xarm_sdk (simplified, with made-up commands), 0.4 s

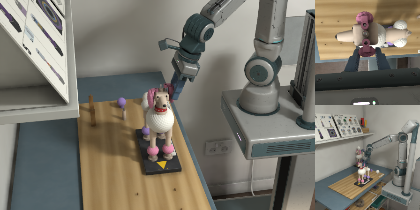R 427 195 279, 32 0 -95, 4 -100 1, 34. Camera 680 1471 1037, -13 -84 -53, -99 15 0
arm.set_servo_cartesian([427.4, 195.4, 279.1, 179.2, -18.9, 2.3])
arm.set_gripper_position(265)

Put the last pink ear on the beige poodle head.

arm.set_servo_cartesian([428.6, 195.4, 277.2, 179.3, -18.4, 2.8])
arm.set_gripper_position(192)
